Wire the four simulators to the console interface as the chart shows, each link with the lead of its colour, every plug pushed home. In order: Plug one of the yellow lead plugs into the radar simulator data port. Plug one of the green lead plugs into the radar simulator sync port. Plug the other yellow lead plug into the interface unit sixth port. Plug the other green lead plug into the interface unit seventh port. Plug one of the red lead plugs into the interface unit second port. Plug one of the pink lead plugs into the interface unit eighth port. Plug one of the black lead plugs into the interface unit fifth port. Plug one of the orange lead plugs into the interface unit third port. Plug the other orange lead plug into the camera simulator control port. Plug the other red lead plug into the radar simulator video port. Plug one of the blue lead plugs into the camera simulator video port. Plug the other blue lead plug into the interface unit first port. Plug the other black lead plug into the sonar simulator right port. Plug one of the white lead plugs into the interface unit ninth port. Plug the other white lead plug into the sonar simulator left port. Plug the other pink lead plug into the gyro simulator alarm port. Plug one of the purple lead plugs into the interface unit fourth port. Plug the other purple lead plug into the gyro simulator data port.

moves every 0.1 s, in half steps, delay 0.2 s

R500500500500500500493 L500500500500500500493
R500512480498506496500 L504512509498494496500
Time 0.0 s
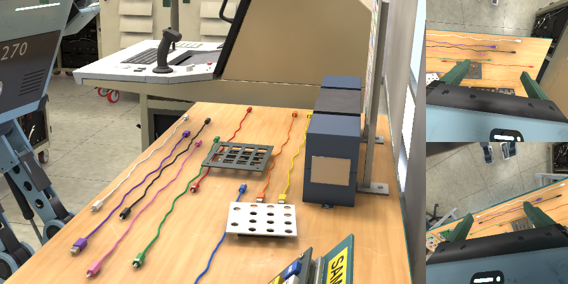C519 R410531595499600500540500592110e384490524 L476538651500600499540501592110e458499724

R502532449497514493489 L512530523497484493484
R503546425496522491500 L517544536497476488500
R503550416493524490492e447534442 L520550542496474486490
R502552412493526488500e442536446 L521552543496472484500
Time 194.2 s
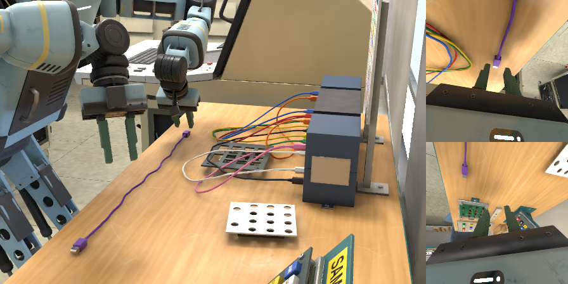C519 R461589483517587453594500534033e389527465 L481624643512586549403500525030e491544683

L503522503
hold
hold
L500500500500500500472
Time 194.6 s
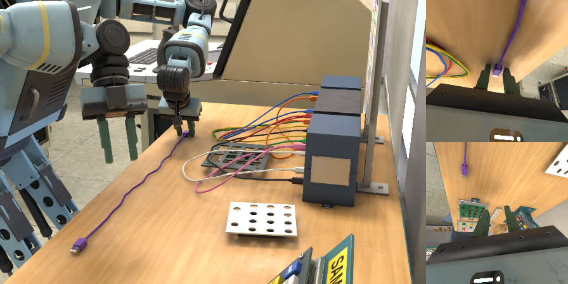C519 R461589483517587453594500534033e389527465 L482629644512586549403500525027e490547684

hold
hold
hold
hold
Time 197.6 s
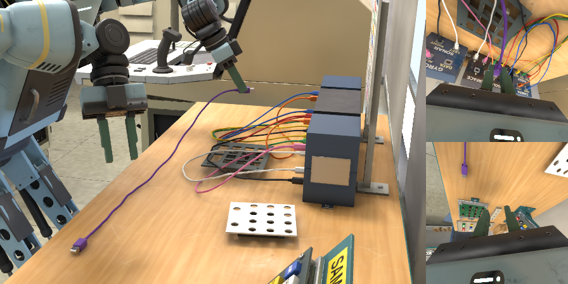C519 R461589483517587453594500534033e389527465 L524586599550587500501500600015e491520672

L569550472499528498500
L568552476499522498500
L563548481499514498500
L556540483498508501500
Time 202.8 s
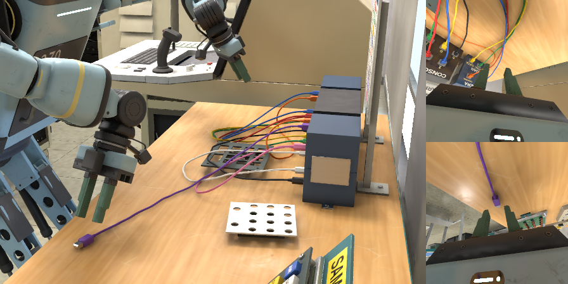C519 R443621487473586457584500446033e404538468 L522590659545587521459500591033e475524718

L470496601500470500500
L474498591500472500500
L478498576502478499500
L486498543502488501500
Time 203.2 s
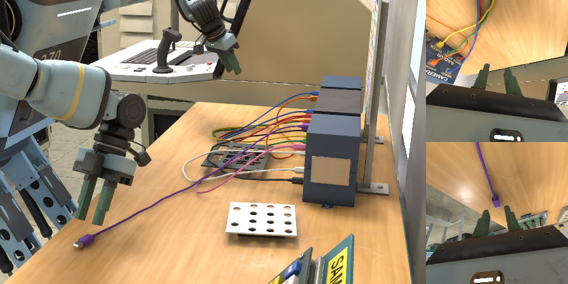C519 R443621487473586457584500447033e403538468 L516590680540586530440501580033e463528732

hold
L502500499500498500500
hold
L500500500
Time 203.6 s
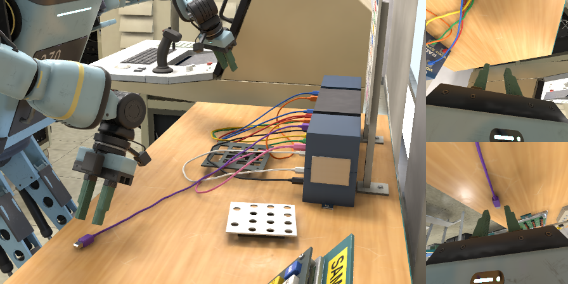C519 R443621487473586457585500447033e403538468 L514590685538586533435500576033e460529735

R500502500500500500497
R499518496
R496534493500498500500
R496540491
R496536491e507506502
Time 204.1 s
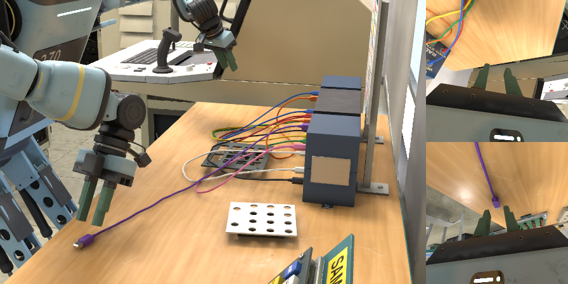C519 R442624487473586457585500447030e404540468 L514589686538586533435500576033e460529735

R497522497e504502501
Le501494502
R500500500
R500500500500500500471
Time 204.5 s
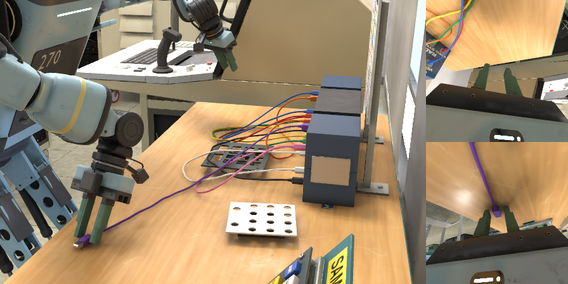C519 R442630486474586457585500447030e405541469 L514590685538586533435500576033e460529735

hold
hold
hold
hold
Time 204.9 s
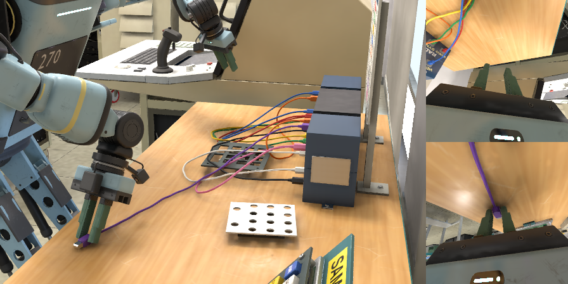C519 R442630486474586457585500447015e405541469 L514590685538586533435500576033e460528735

hold
R506478507500494500500
R515452517500488500500
R524432529500482500500
R532422537500476500500
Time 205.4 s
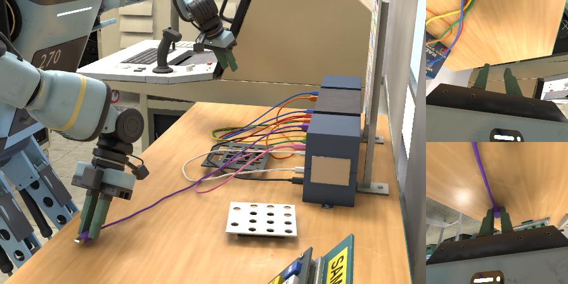C519 R443625487476587456587500451015e405539469 L514589685538586533435500576033e460528735

R541426545501470502500
R546438550501466502500
R549454553500464500500e548472525
R551466555500464500500e553474530
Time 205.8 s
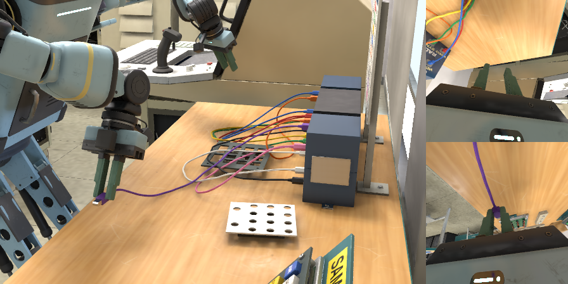C519 R452609497486587452596500472015e410533471 L514589685538586533435500576033e460528735

R551470555500464500500
R551472553500466500500
R551472553500466500500
R551472553500464500500
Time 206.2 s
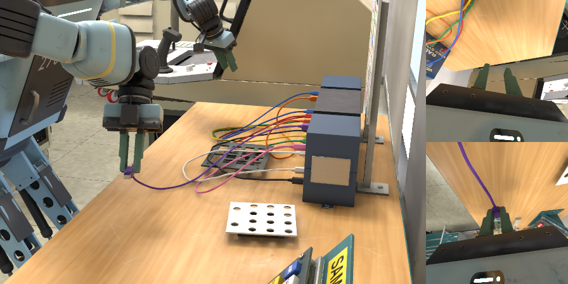C519 R463602508499587450600500498015e421528477 L514589685538586533435500576033e460529735

R551472555499464498500
R550472555502464499500
R549472553502464499500
R551472553500464500500e529476532
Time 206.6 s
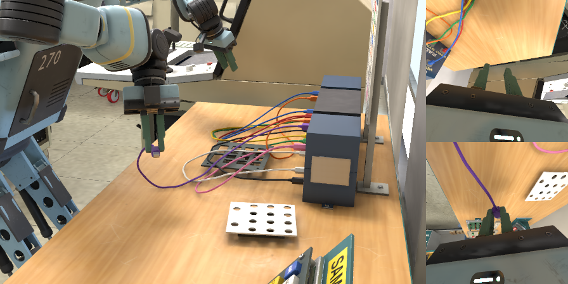C519 R474596520513587452597500526015e430524484 L514590685538586533435500576033e460529735

R553474554500464500500
R553476554500466500500
R553480552499466498500
R557482551499464498500
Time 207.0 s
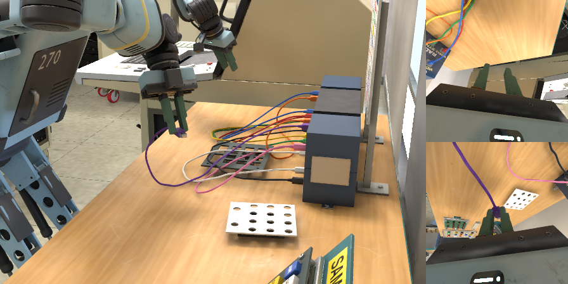C519 R486590532525587457586500551015e436520491 L514590685538586533435500576033e460529735

R561486552500464500500
R563492552500464500500
R567498551501464498500
R571506550501464498500
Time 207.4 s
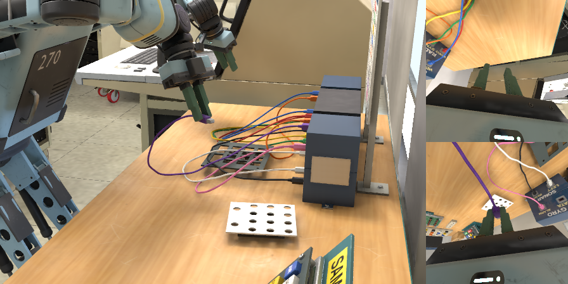C519 R499587544536587465569501572015e442519498 L514590685538586533435500576033e460529735

R577516548501464498500
R583524549501464498500e530518544
R586530546501464498500
R588534543501466498500
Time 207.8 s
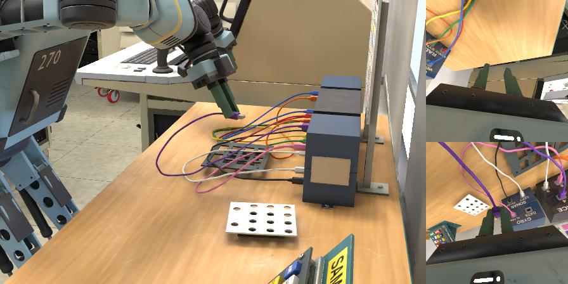C519 R516590554545586477547499588015e448523507 L514589685538586533435500576033e460529735

R581536533501474498500
R575534520499480498500
R565532504499488498500
R556530494
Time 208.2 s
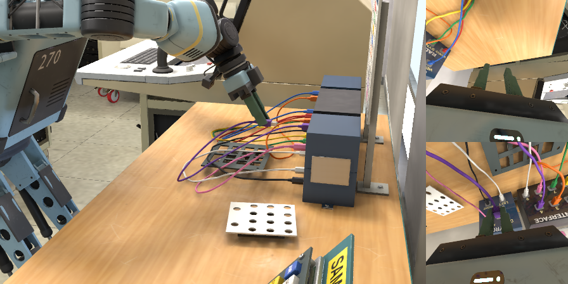C519 R534598562549586487527499596015e454530517 L514590685538586533435500576033e460529735

R548528487
R538524488500500500500
R521514493
hold
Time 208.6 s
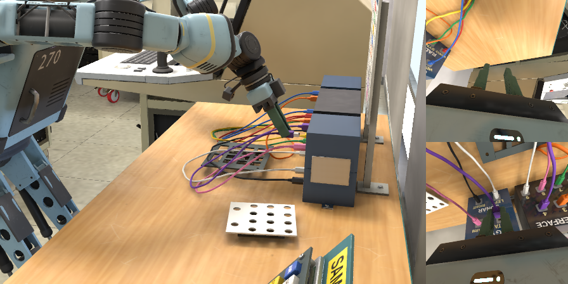C519 R546604560550586488525499597015e457537524 L514590685538586533435500576033e460529735

hold
hold
R508500498501498502500
R512498499499496504500
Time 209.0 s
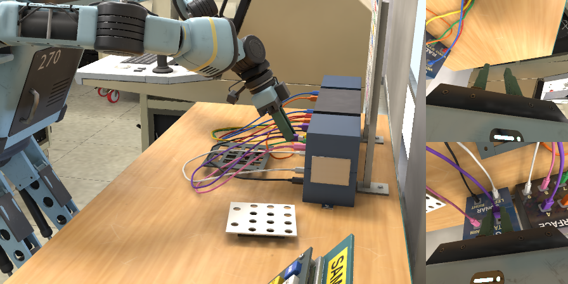C519 R546604560550586488525498597015e457538524 L514589685538586533435500576033e460529735

R512500499499498504500
R512500497
R512500497
R510500499
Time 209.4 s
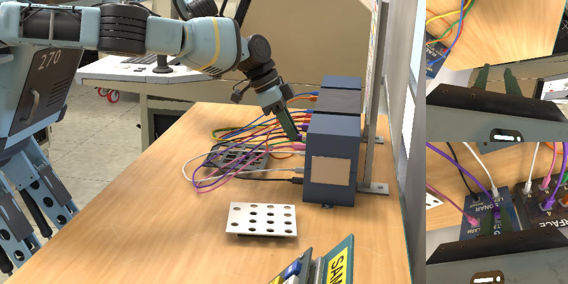C519 R549604559548587489524500597015e457539527 L514590686538586533435500576033e460529735

R510500497
R511502495
R517502494
R521502493
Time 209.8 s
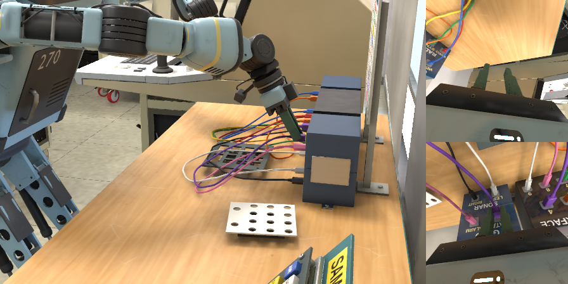C519 R551604559548587489524499597015e458540529 L514589686538586533435500576033e460529735

R525502492
R527502491
hold
hold
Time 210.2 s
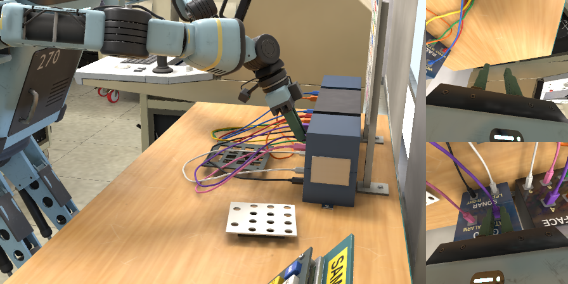C519 R552604559546588489524500597015e458541533 L513589686539586533435500576033e460529735

R509502496
R499502498
R498502499
hold
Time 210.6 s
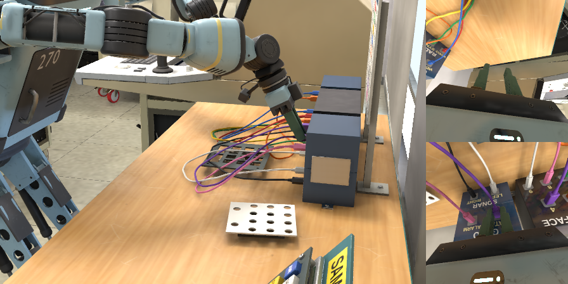C519 R552604559548587489524500597015e458540531 L514590685538586533435500576033e460529735

hold
hold
R498502501500500500511
hold
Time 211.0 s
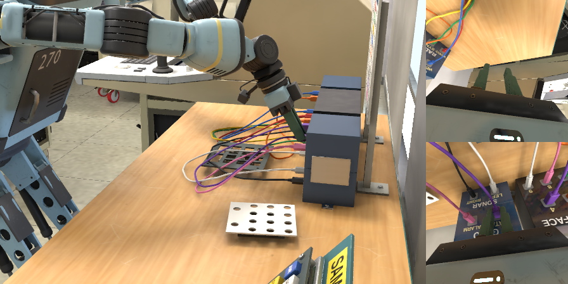C519 R552604559548587489524499597015e458540531 L514590686538586533435500576033e460529735

hold
R500498500
R498496501
R486480504
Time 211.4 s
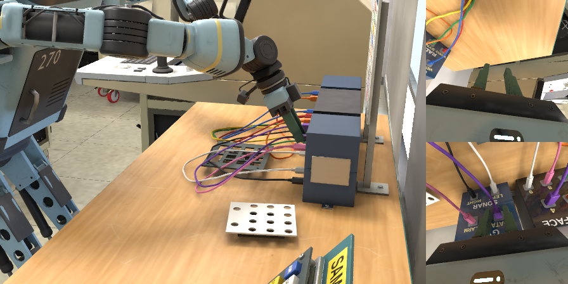C519 R552604558548587489524499597026e458540530 L514590685538586533435500576033e460529735

R471464508500500500504
R450454513500502500500
R429454514500504500500
R416462495500508500500
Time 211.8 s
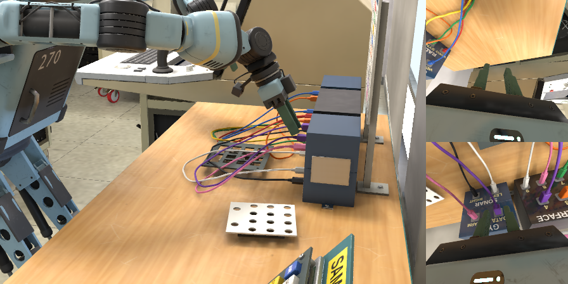C519 R543596561548587488525499597030e456534524 L514590685538586533435500576033e460529735

R412476471500516500500
R416488447501522502500
R424494431501524502503
R428498422501526502500e458478434
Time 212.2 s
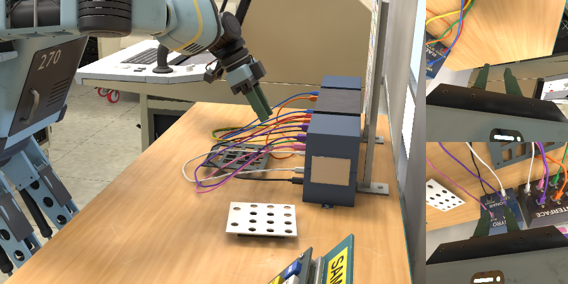C519 R527591555547586483534499594030e450526509 L514590685538586533435500576033e460529735

R429500419501528502500
R429500419499528502500
R429500419499528502500
R429500419500528500500
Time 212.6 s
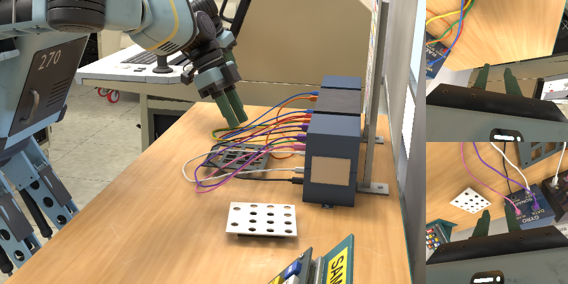C519 R511591538543587474552500585033e440522495 L514590685538586533435500576033e460529735

R429500419500528500500
R429500419501528502500
R432498421501528502500e437498450
R432498421498528501500e436494455
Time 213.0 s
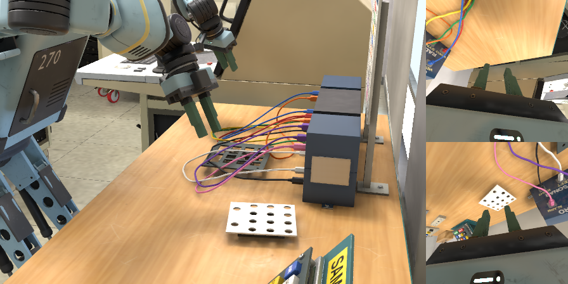C519 R495591521537587466569499573033e427522483 L514590685538586533435500576033e460529735

R430498421498528501500
R430500421501526502500
R430500421501526502500
R432500421500528500500
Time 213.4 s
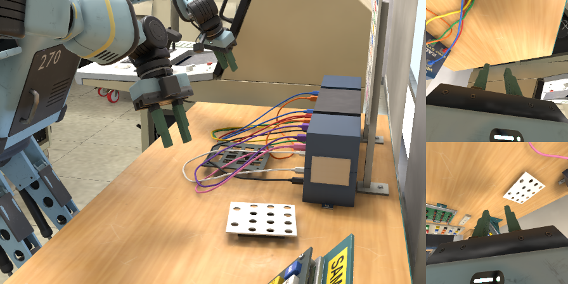C519 R478590501528587459583500555033e411522473 L514590685538586533435500576033e460529735

R432498423500528500500
R438498429499524502500e427512480
R447498439499520502500e438510485
R469500467500512500500e463504493
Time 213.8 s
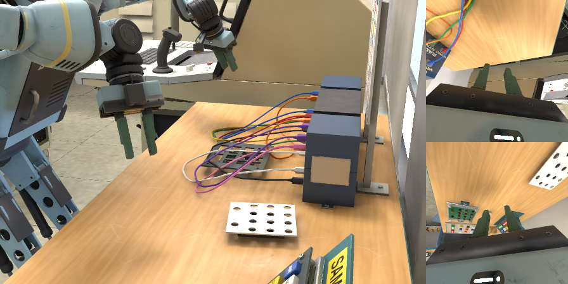C519 R464590485519587454593500538033e394526466 L514589685538586533435500576033e460529735

R489502490e487500497
hold
hold
hold
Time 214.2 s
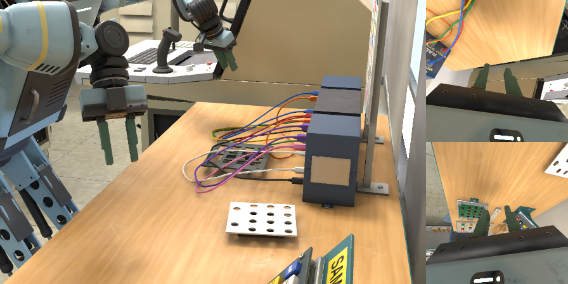C519 R461590482518587454594500535033e389527465 L514590685538586533435500576033e460529735

hold
hold
hold
hold
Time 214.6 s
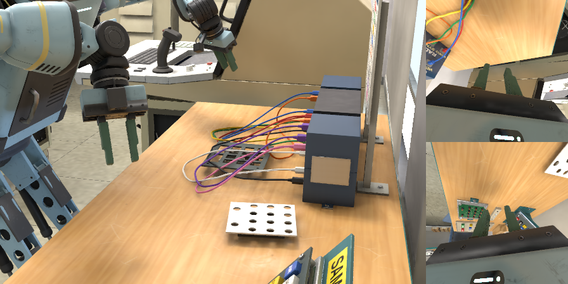C519 R461590482517587454594500535033e389527465 L514590685538586533435500576033e460529735

hold
hold
hold
hold
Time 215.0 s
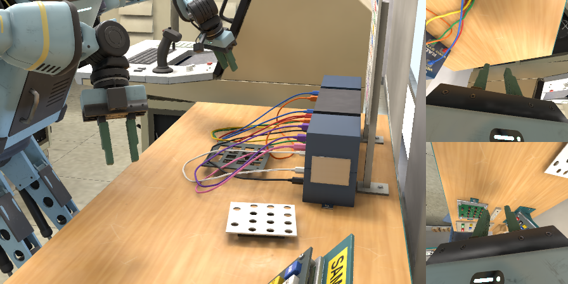C519 R461590482517587454594500535033e389527465 L514590685538586533435500576033e460529735

done
